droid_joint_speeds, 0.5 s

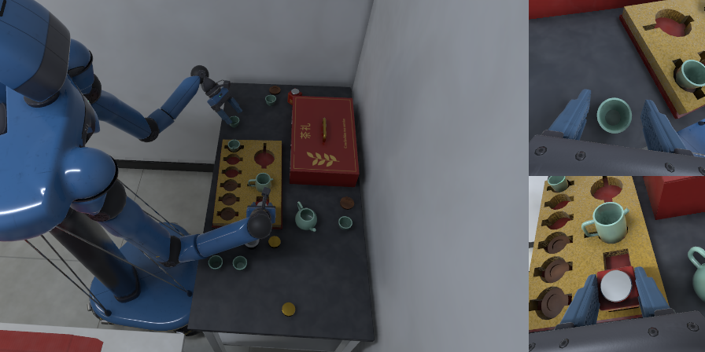R joints 16 10 110 47 -106 116, 519 -182 96, 28 65 -71, 92 -40 0, 47. L joints 28 19 92 45 -99 110, 579 307 64, 42 -57 -71, -81 -59 0, 68. Torso joints 617. Base. Camera 275 -839 1313, 20 53 -82, 93 -37 -1

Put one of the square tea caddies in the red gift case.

[0.00, -0.01, -0.02, -0.01, 0.02, -0.02, 0.60, 0.00, -0.01, -0.02, 0.00, 0.02, -0.02, 0.28, 0.000, 0.000, 0.000, 0.000]
